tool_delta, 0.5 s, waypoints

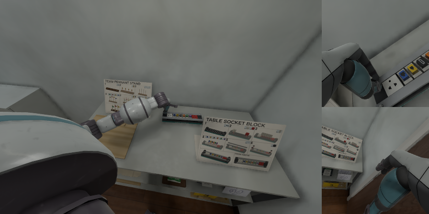R 465 143 -284, 0 100 0, 56 0 83, 119, tips 21 -14 152, 30 130 154, 6 130 154. L 44 663 633, 0 100 2, -19 2 -98, 0, tips 23 -42 152, 25 -67 153, 9 -56 78. Base. Head 34 44. Camera 731, 0 70 72, 100 0 0

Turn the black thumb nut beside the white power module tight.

R502499499500500500500t500500500i500500500m500500500 L487498500500499498503t500503500i500497500m500500500 B500500501
